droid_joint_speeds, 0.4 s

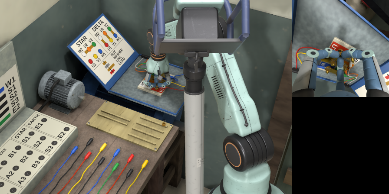R joints -7 30 88 -2 51 -35, 529 64 29, 1 0 -100, 74 68 1, 7, tips 0 -11 132, 10 6 133, -11 6 133. Torso joints 166. Base. Camera -847 685 1344, 68 -28 -67, -37 -93 2

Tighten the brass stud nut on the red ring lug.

[0.00, 0.00, -0.01, 0.01, 0.00, 1.97, 1.00, 0.000, 0.000, 0.000, 0.000, 0.000, 0.000, 0.000, 0.000, 0.000, 0.000, 0.000, 0.000, 0.000]
